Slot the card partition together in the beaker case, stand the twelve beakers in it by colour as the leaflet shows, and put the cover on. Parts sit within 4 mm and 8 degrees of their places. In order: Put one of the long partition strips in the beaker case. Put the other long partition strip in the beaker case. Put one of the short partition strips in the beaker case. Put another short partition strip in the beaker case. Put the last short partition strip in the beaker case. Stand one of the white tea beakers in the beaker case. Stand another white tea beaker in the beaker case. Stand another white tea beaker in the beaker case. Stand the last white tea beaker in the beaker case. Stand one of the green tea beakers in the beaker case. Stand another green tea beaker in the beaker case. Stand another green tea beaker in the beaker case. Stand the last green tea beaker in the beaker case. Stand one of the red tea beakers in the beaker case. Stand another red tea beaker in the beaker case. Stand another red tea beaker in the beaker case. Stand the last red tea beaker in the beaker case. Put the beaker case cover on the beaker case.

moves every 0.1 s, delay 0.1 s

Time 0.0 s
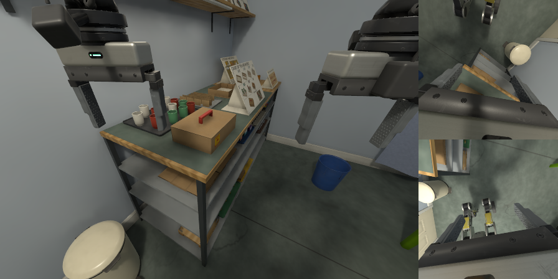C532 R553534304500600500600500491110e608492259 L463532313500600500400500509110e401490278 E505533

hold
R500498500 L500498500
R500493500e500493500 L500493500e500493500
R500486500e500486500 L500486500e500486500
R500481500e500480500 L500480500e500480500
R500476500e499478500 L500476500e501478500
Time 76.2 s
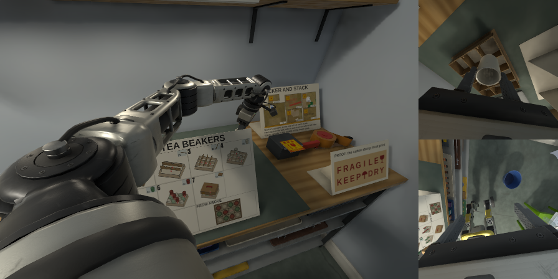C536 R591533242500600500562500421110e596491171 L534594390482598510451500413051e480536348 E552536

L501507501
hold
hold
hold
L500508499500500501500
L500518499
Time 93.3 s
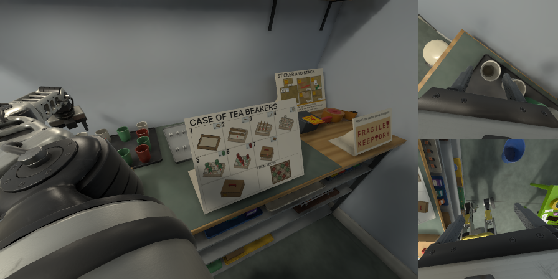C536 R590533242500600500562500421110e596491171 L349594393466588533569500572066e403539312 E552536

L499500504502500502500
L500500501
hold
hold
L499505500
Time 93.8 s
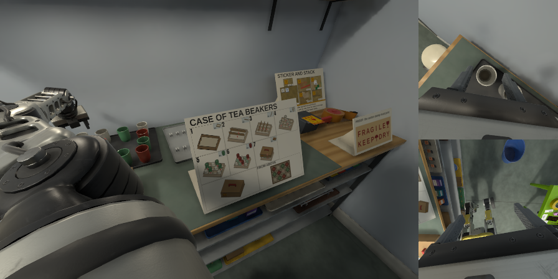C536 R591533242500600500562500421110e596491171 L348594396462585536568500573066e404539313 E552536

L499511500
L500516500
L501518500499499500500
L500514500
L501509501500500500500
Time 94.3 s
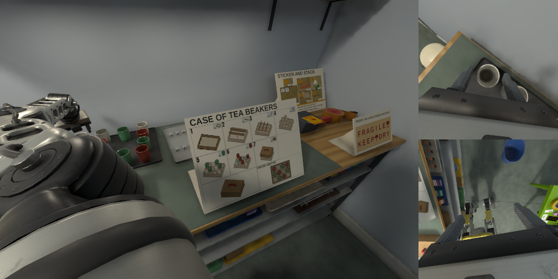C536 R591533242500600500562500421110e596491171 L348600396462586535568500573066e405542315 E552536

hold
hold
L500500500
hold
L500500500500500500482
L500500500
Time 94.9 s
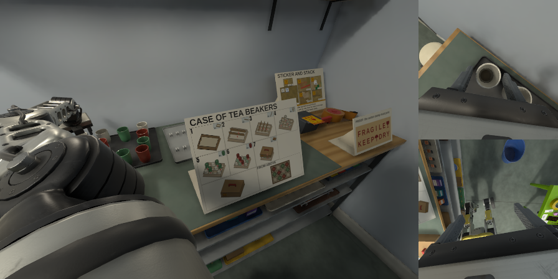C536 R591533242500600500562500421110e596491171 L348602396462586535568500573066e406543316 E552536

hold
hold
L500500500500500500496
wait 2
L500493500
L500485500
L499472500
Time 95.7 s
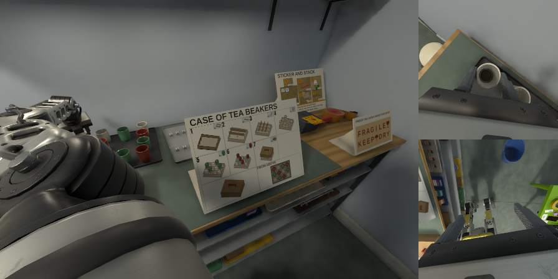C536 R591533242500600500562500421110e596491171 L348601396462586535568500573051e405542315 E552536

L500461500e495488494
L500455500e496486494
L500455500
L500461500
L500469500
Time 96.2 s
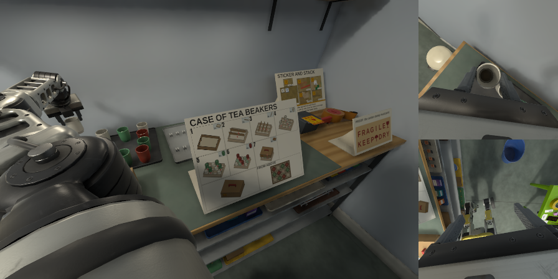C536 R590533242500600500562500421110e596491171 L348580396462586535568500573051e403535313 E552536

L499479500
L499487500
L500494501
hold
hold
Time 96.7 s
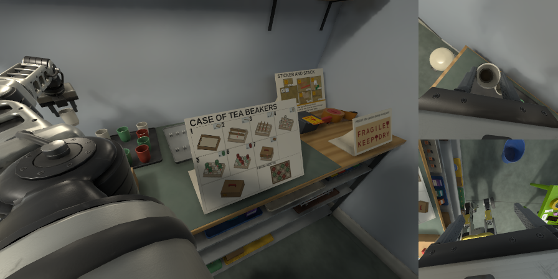C536 R590533242500600500562500421110e596491171 L348572396462586535568500573051e403531314 E552536

hold
B500500502
B498500510
B496500523
R499500500 L498500498 B494500535
B492500546
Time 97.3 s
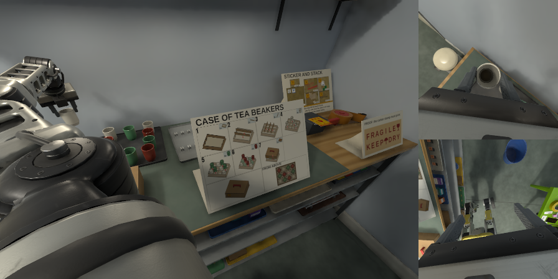C536 R591533242500600500562500421110e595492170 L348572396462586535568500573051e405531315 E552536

R500500501 L499500499 B491499555
L499500499 B489499564
B488499570
L499500499 B488499575
B487499578
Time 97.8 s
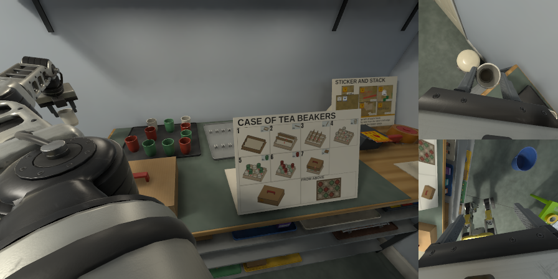C536 R591533242500600500562500421110e595491169 L348572395462586535568500573051e406531316 E552536

B487499579
R499500500 B487499578
B488499576
B488500571
B489500564
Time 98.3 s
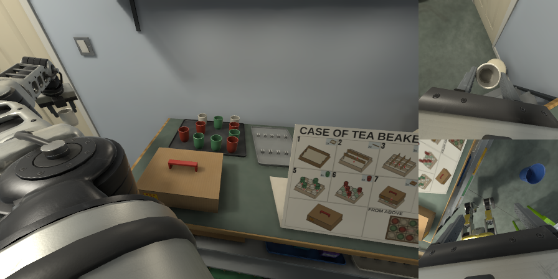C536 R590533243500600500562500421110e595491169 L348572395462586535568500573051e406531316 E552536

B491499555
R501500499 L501499501 B493499546
B494500535
B496500524
L501500501 B498500511
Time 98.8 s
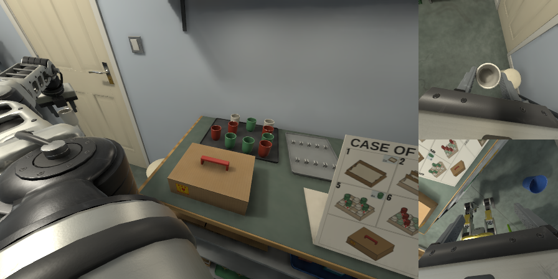C536 R590533242500600500562500421110e596491171 L348572396462586535568500573051e404531314 E552536

R501501499 L502499501 B500500499
B500500486
B499500474
L501500501 B499500463
R500500499 B499500452
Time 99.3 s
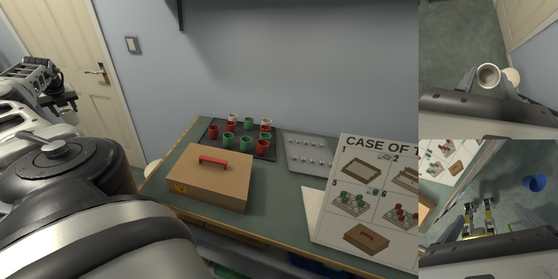C536 R591533242500600500562500421110e597492173 L348572396462586535568500573051e402531312 E552536

R501500499 L502500501 B499500443
B499500435
L501499500 B498500429
B498500424
B498500421
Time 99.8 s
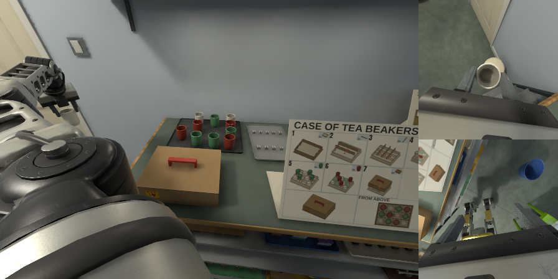C536 R591533242500600500562500421110e597492174 L349572396462586535568500573051e401531311 E552536

B499500421
B499500423
L500500500 B499501427
B498501432
B498500439
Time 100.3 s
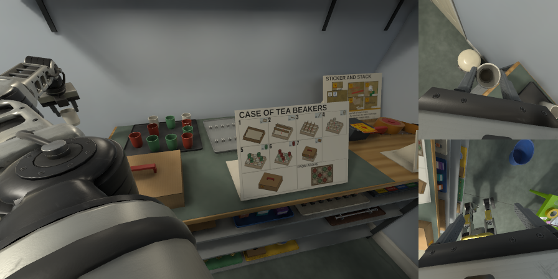C536 R591533242500600500562500421110e597492174 L349572396462586535568500573051e401531312 E552536

B499500447
L499499499 B500500458
B500500469
L499500499 B500500481
L499500499 B501500493
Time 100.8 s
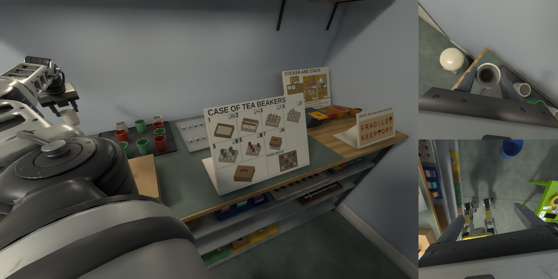C536 R591533242500600500562500421110e596492172 L349572396462586535568500573051e403530313 E552536

R499500501 L498500498 B509500501
B523500504
B539500505
B551500506
B557500507
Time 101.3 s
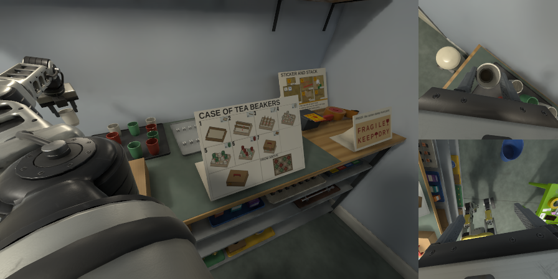C536 R590533242500600500562500421110e594492169 L348572396462586535568500573051e402531312 E552536

B558500507
B555500507
B547501506
B534501504
R499499499 B518500502
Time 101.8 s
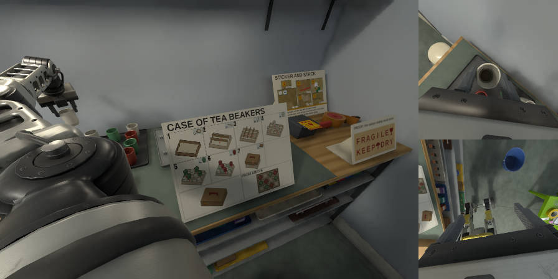C536 R590534242500600500562500421110e594492170 L348571396462586535568500573051e402530312 E552536

hold
hold
hold
R500500501
hold
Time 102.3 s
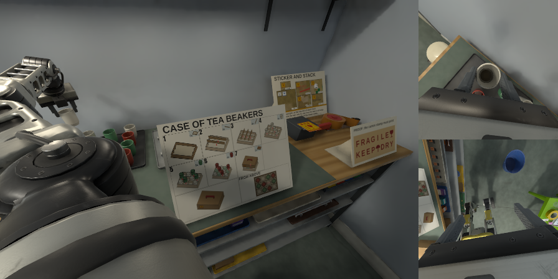C536 R591533242500600500562500421110e596492171 L348572396462586535568500573051e404531313 E552536

hold
hold
hold
Le500506500
Re500500500 Le501512502
Le502512503
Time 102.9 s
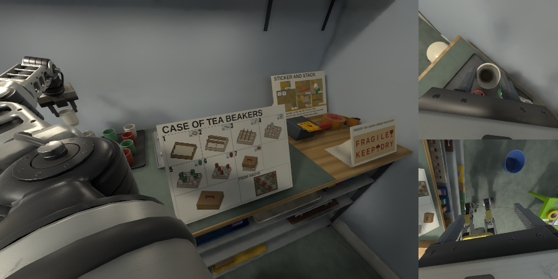C536 R591533242500600500562500421110e596492171 L348572396462586535568500573051e403531313 E552536

Le503512503
hold
Le502507503
hold
hold
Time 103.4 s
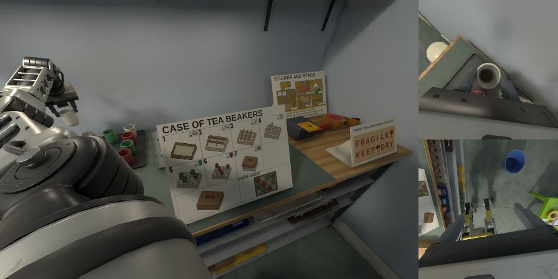C536 R591533242500600500562500421110e596491171 L348572396462586535568500573051e404537315 E552536

hold
hold
L498499499500503500500
L496499498500507500500
L495502496500512500500
L497506495500516500500
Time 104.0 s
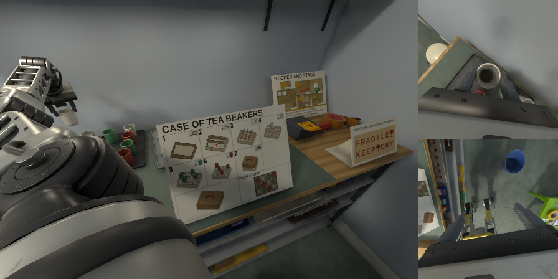C536 R591533242500600500562500421110e596492171 L348571395464586537571500570051e404537315 E552536

L506512497500519500500
L516516501500520500500
L529515508500520500500
L540512515500519499500
L548507521500518499500e503511502
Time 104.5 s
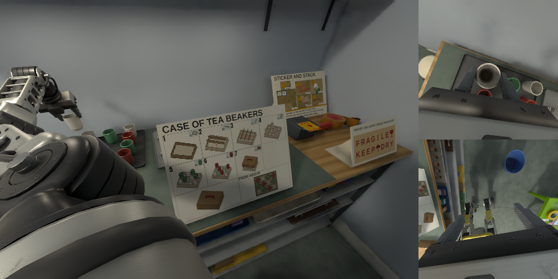C536 R591533242500600500562500421110e596492171 L353577396477586546590501543051e402543309 E552536

L551502524500516500500e505507506
L553499526500513500500e507504510
L553499526500511499500
L552500525500510499500
L552500524500509500500
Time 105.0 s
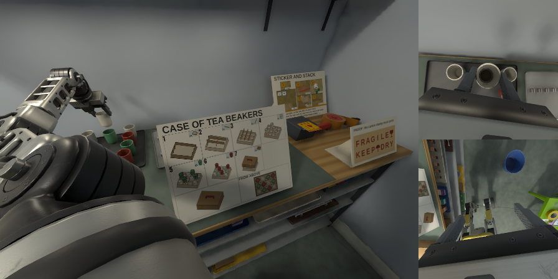C536 R590533242500600500562500421110e596492171 L380579408491586551599500517051e404546312 E552536

L553499523500509500500e511498515
L553499522500508500500
L553499521500508500500
L553500519500508500500
L554500517500507499500
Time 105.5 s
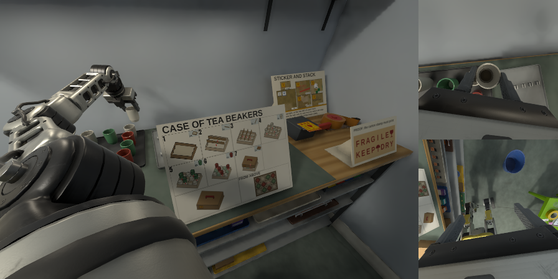C536 R591533242500600500562500421110e596492171 L408579421499586551600501501051e410543321 E552536

L555500516500507499500
L555499515500507500500
L555499513500506500500
L556499511500506500500
L556500509500506500500
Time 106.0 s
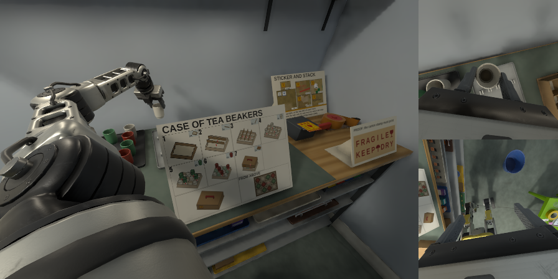C536 R591533242500600500562500421110e596492171 L437579429506586551599500488051e418536331 E552536

L556500507500506500500
L556500505500506500500
L557499504501506500500
L557499501500505499500e528488513
L557499499500505499500
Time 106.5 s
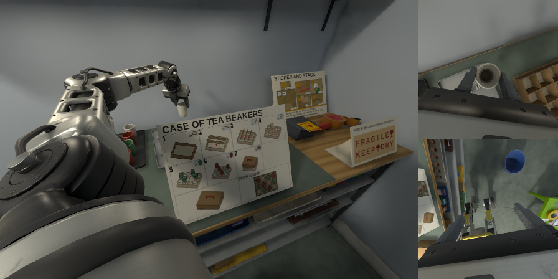C536 R591533242500600500562500421110e596492171 L467580433511586550597501477051e431531340 E552536

L556498498500505500500
L556501495500505500500
L557500493500505500500
L557499491500505500500
L556499490500504500500
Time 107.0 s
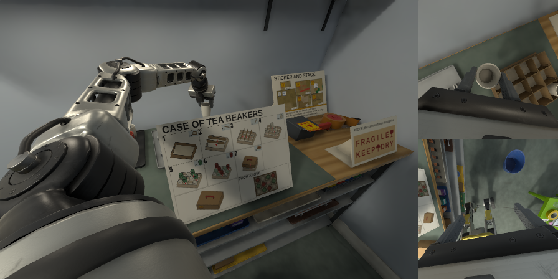C536 R591533242500600500562500421110e596492171 L498580431516586549595500469051e447526346 E552536

L555499487500504500500
L554500485500504500500e532494502
L554499483500505499500e533495502
L552500483500504499500e533496500
L546503485500503500500
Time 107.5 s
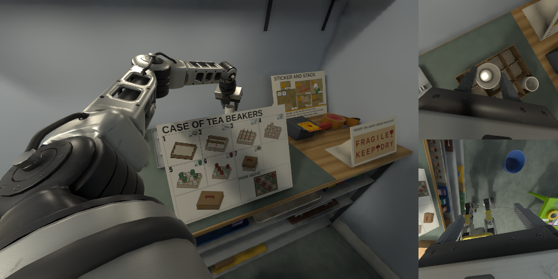C536 R590533242500600500562500421110e596492171 L527579425520586547592500461051e465523348 E552536

L537505488501503500500
L522508493
L508510497
L501507500
hold
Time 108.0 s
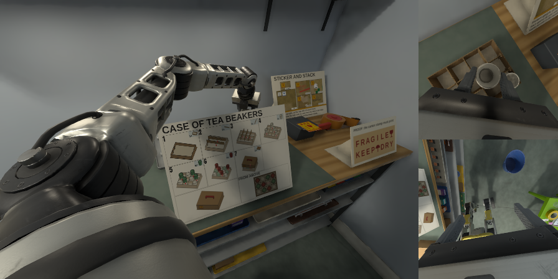C536 R590534242500600500562500421110e596492171 L543583419522586547591500458051e477525348 E552536

hold
hold
L500508500
L500517500
L500527500
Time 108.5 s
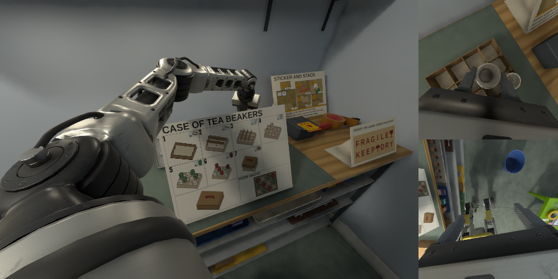C536 R591534242500600500562500421110e596492171 L544586419522586547591500458051e477525348 E552536

L500531499
L500529499
L500523500
L500516500
L500511500
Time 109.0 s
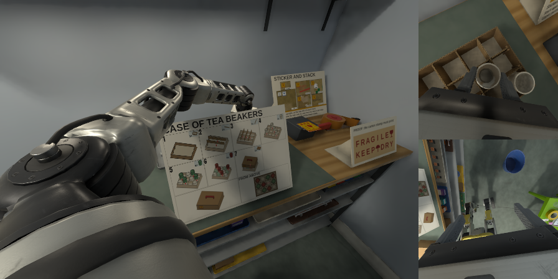C536 R591534242500600500562500421110e596492171 L544600419522586547591500458051e479532348 E552536

L500505500
hold
hold
L500500500499500500515
hold
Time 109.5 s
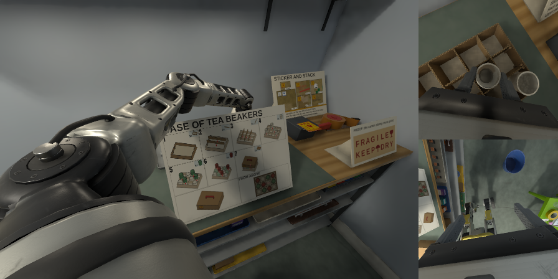C536 R591534242500600500562500421110e596492171 L544602419522586547591500458051e480533348 E552536

hold
hold
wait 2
L500491500
L498482500
L487474500500498500500
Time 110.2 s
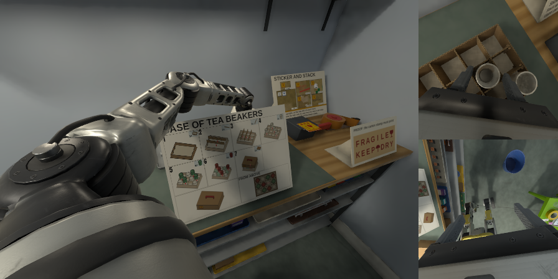C536 R590534242500600500562500421110e596492171 L544600419522586546591500457066e480533348 E552536

L472472500500495501500
L457481500499492501500
L448493500498490500500
L444500500498490500500e456494497
L443501499499490501500
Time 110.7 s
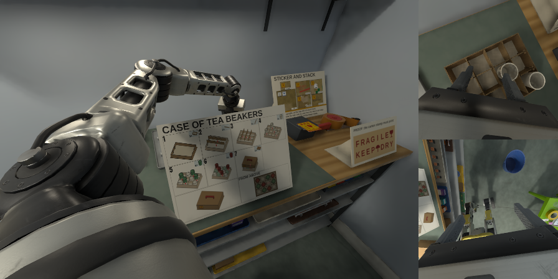C536 R591534242500600500562500421110e596492171 L524591419516587547595500469066e464526349 E552536

L444501499499489501500
L444501499498489500500
L444500499498490500500
L443500499498490500500
L444500499499489501500
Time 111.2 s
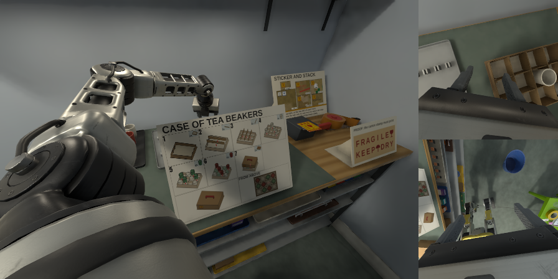C536 R591533242500600500562500421110e596492171 L494591418506588547599500488066e441527344 E552536

L444500499499489501500
L444500499499489500500
L443501499498489500500
L443500499498489500500
L444500499499490500500
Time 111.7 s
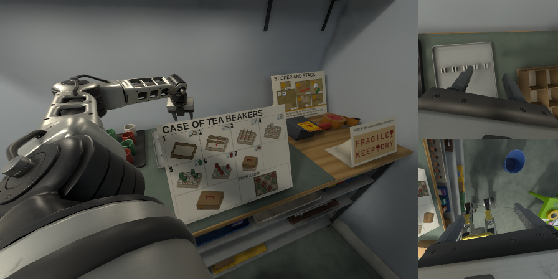C536 R591533242500600500562500421110e596492171 L464591417497589545600500508066e424534336 E552536

L444500499499490500500
L444501499499489500500
L444500499499489500500
L444500499498489500500
L444500499498490500500e492507491
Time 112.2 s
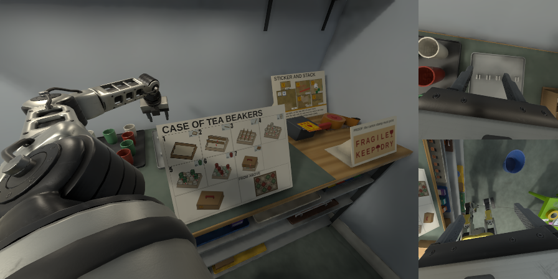C536 R591533242500600500562500421110e596492171 L434591417489590542596500527066e414539327 E552536

L444501499499490500500e493508491
L444500498499489500500
L446500498499490500500
L453502499499491500500
L463504499499493500500
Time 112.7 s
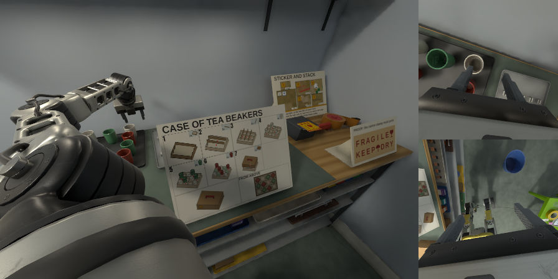C536 R591533242500600500562500421110e596492171 L404591416482591537590500544066e411541323 E552536

L479507500500496501500
L491509500500498501500
L498507500
hold
hold
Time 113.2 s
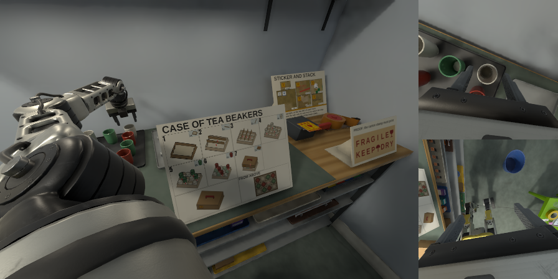C536 R591533242500600500562500421110e596492171 L396594415480591535587500550066e412540324 E552536

hold
L500505500
L500510500
L501515500e502505502
L501518501
L500515501
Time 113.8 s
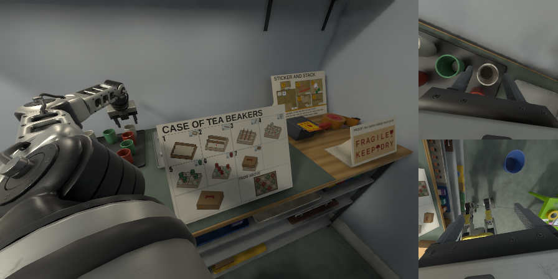C536 R590533242500600500562500421110e596492171 L396598415479591535587501549066e412541324 E552536

L500509500
L500504500
hold
L500500500
hold
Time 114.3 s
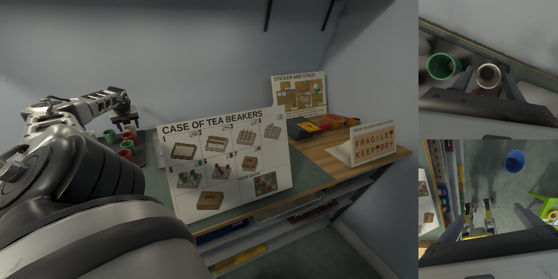C536 R591534242500600500562500421110e596492171 L396603416480591535587500549066e413542325 E552536

L500500499500500500482
hold
L500500500
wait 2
L500500500501500500495
hold
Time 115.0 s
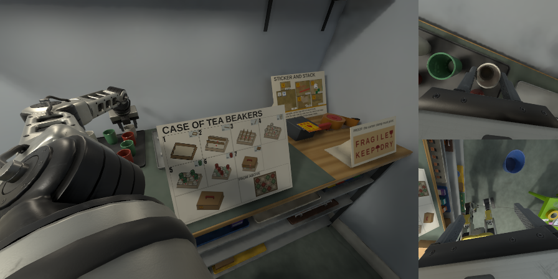C536 R591534242500600500562500421110e596492171 L396603415480591535587500550051e413542325 E552536

L500500500500500500500
hold
hold
L500491500
L500481500
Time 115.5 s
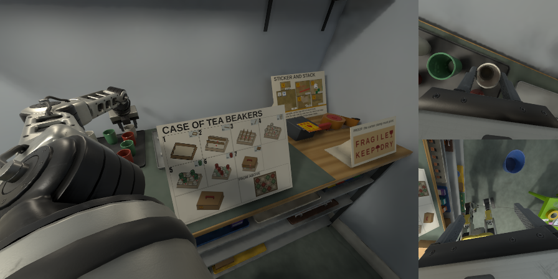C536 R591534242500600500562500421110e596492171 L396603415479591535587500550051e413542325 E552536

L500466500
L501455500500501500500
L509455499500505500500e498499499
L518463497500510500500
L527479496500515500500
